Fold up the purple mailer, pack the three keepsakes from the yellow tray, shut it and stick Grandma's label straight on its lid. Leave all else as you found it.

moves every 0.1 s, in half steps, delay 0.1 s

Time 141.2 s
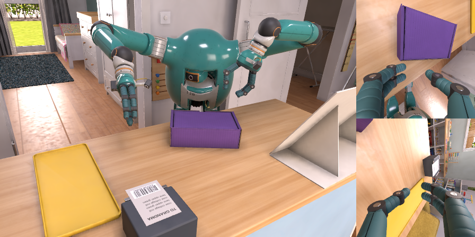C525 R467583430520559422515419443022t500480645i512519646m488519646e423538542 L554576482457590496410457495039t500529645i512473646m488473646e635533531

hold
L498500501500500500500
hold
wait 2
B503497503
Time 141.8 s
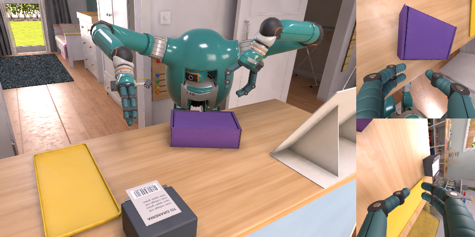C525 R467583430520559422515419443022t500480645i512519646m488519646e423538542 L554575482456590495410456493039t500529645i512473646m488473646e636533532

B507491508
B512485513
B516479518
B520475522
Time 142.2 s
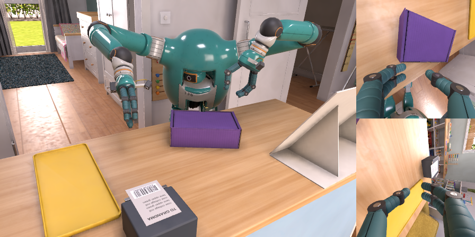C525 R467583425522559422516419443022t500480645i512519646m488519646e421538537 L553575479456590494411456491039t500529645i512473646m488472646e635533532

B523471526
B526468528
B528466530
B528466531
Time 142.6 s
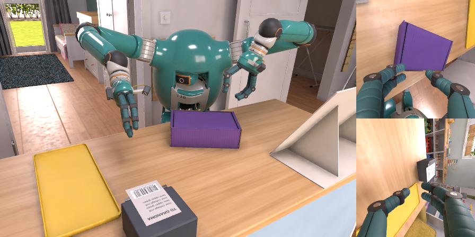C525 R470583410528559424521419445022t500480645i512519646m488519646e415538519 L551575471457590491412456483039t500529645i512473646m488472646e629533530

B527466531
B526467529
B525470527
B522474524
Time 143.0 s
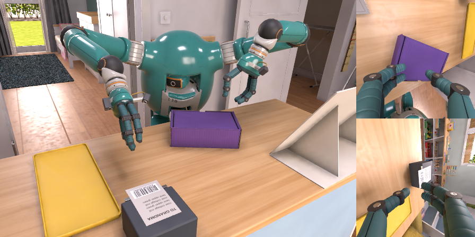C525 R474583393535559427526419447022t500480645i512519646m488519646e410538497 L550575462458590487414456475039t500529645i512473646m488472646e621533528

B518478520
B513483516
B509488511
B504494505
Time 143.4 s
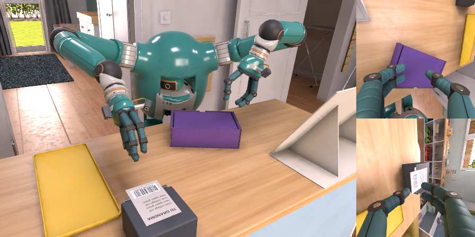C525 R478583383539559430529419448022t500480645i512519646m488519646e408538481 L549576456459590485415456470039t500529645i512473646m488472646e617533525

L502500501
hold
hold
hold
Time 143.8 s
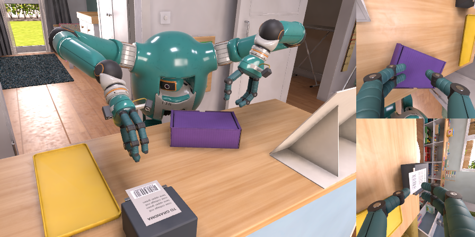C525 R479583383540559430529419449022t500480645i512519646m488519646e407538479 L550575456459590484415456470039t500529645i512473646m488472646e616533525

R502524485492500494500
R508546475483500490500
R509558471480500489500
R511554470482500488500
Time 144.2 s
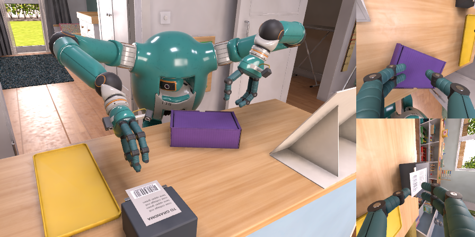C525 R479589379542552425526414455022t500480645i512519646m488519646e408542478 L550575456459590484415456470039t500529645i512473646m488472646e616533525

R514538469490500492500
R517518471495500495500
R513504480
R504502493498500501500
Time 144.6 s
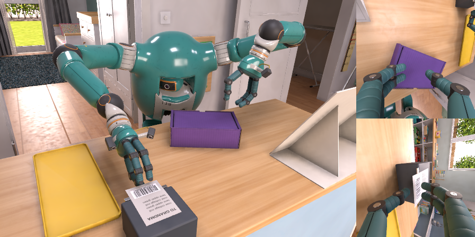C525 R482596372544544422521410462022t500480645i512519646m488519646e411551474 L550575456459590484415456470039t500529645i512473646m488472646e616533525

hold
R498500501
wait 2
R501500502
hold
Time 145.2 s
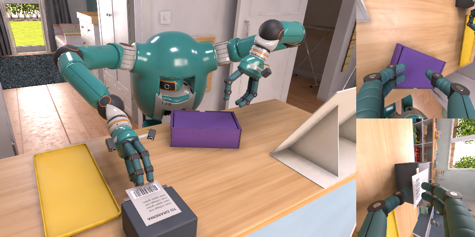C525 R482596372544544422522410462022t500480645i512519646m488519646e411552474 L550575456459590484415456470039t500529645i512473646m488472646e616533525

hold
hold
Rt500505500i500495500m500495500
hold
R500498500t500505500i500495500m500495500
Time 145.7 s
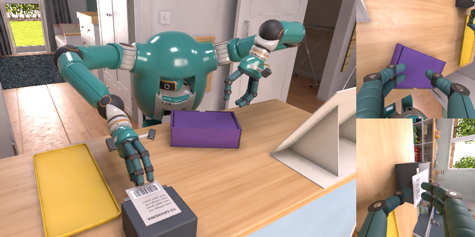C525 R482596372544544422522410462018t500482646i512518647m488517647e411552474 L550575456459590484415456470039t500529645i512473646m488472646e616533525

Rt500505500i500495500m500495500
Rt500505500i500495500m500495500
Rt500505500i500495500m500495500
Rt500505500i500495500m500495500
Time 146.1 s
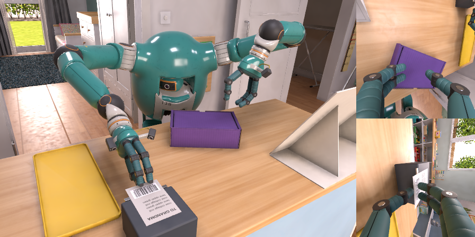C525 R483595372544544422522410462006t500488646i512512647m488511647e411552474 L550575456459590484415456470039t500529645i512473646m488472646e616533525

Rt500505500i500495500m500495500
Rt500505500i500495500m500495500
Rt500502499i500498499m500498499
R502498499t500507496i500495497m500494497
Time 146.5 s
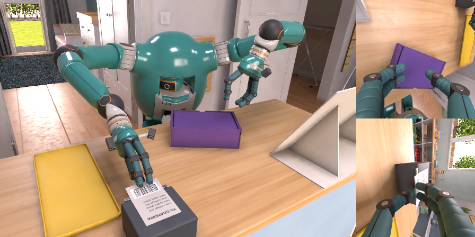C525 R482595372544544422522410462000t500492646i512508647m488508648e411551474 L550575456459590484415456470039t500529645i512473646m488472646e616533525

R502494499502500501500t500512493i500491495m500491495
R502486499505500503500m500491495
R501472502510500506500t500512494i500491496m500490496
R499456502513500509500
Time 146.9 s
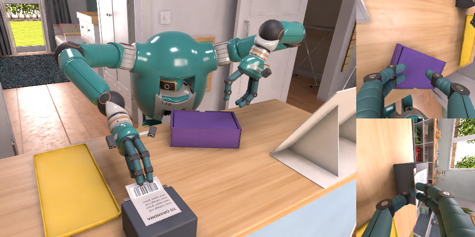C525 R483594372544546423523411460000t500493645i512507646m488507646e413549474 L550576455459590484415456470039t500529645i512473646m488472646e616533525

R497444503513500509500e521442509
R499442504512500507500t500507496i500493497m500494497e515458508
R499434504510500506500t500505498i500494498m500496498
R499434504507500504500
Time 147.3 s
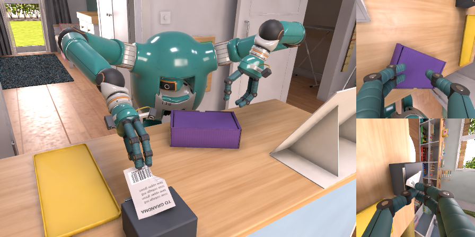C525 R482582373541555427527417452000t500495644i512506646m488505645e417538475 L550576456459590484415456470039t500529645i512473646m488472646e616533525

R499456502
hold
R499498498
hold
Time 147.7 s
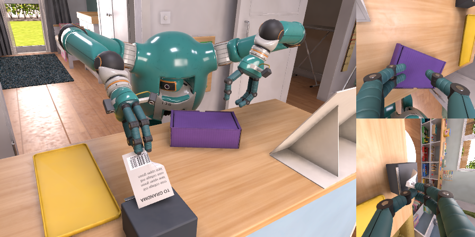C525 R482574373540558429528418450000t500495644i512506646m488505645e417535476 L550575456459590484415456470039t500529645i512473646m488472646e616533525

Rt500498501i500499500m500499500
Rt500496502i500499500m500499500
Rt500495502m500499500
Ri500500499m500501500
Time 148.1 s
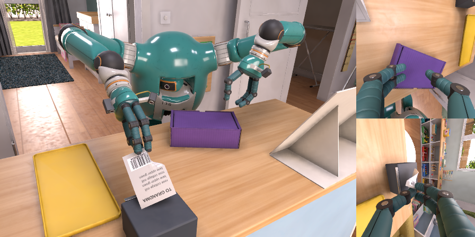C525 R482574373540557429528418450000t500492645i512506646m488504646e417535476 L550575456459590484415456470039t500529645i512473646m488472646e616533525

Rt500499500m500501500
Rt500502499
Rt500505497
Rt500508497i500500501
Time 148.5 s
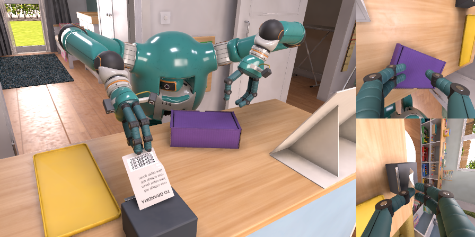C525 R482574373540557429528418450000t500491646i512506645m488505646e417535476 L550575456459590484415456470039t500529645i512473646m488472646e616533525

Rt500509496
Rt500508497i500499500
Ri500497499
Rt500503499i501496498
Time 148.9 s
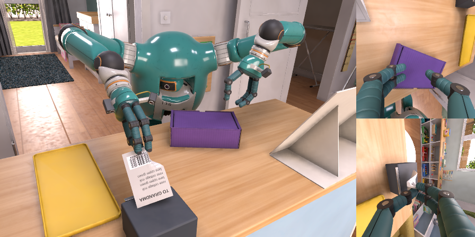C525 R482574373540557429528418450000t500496644i512508647m488507646e417535476 L550575456459590484415456470039t500529645i512473646m488472646e616533525

Rt500500501i501496498m500497499
R500498500t500497501i501496498
R500486500t500495502i501496499
R498470501
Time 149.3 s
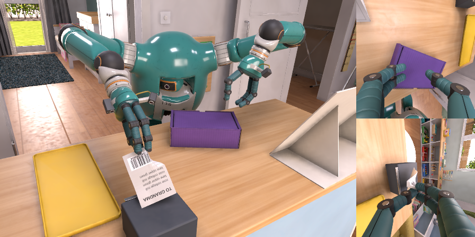C525 R482574373540558429528418450000t500494645i512507646m488506646e417535476 L550575456459590484415456470039t500529645i512473646m488472646e616533525

R497460503t500499500
R497458511t500501499
R491462544500502500500t500503498
R487468580500506500500t500504498e448454543
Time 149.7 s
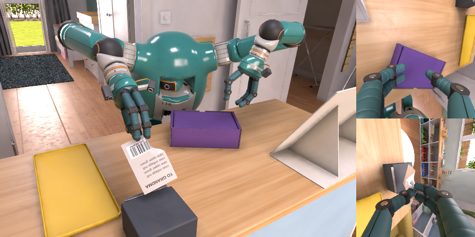C525 R482566375540557429528418450000t500492645i512505646m488505645e416533477 L550576455459590484415456470039t500529645i512473646m488472646e616533525

R498482600502510499500t500505498
R518498605502512501500t500506498e461480531
R528508604502514501500e471502516
R530508602502514501500e484502509
